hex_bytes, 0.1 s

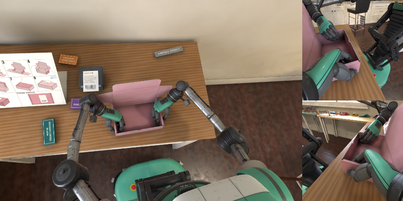R 183 1066 250, 4 81 -58, -97 -10 -21, 3, tips 19 35 123, 22 53 126, 3 52 126, -13 52 120, -28 54 108. L -41 1063 193, 10 81 -57, -99 0 -17, 7, tips 14 -36 123, 22 -57 124, 4 -58 124, -13 -59 121, -28 -59 108. Base. Camera 1105, 12 94 32, 99 -13 0

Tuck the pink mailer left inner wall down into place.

800800800800800800FFF8008008008008008008008008008008008008008008008008008007FC7CC800FFF800800800800800800800800800800800800800800800800800800
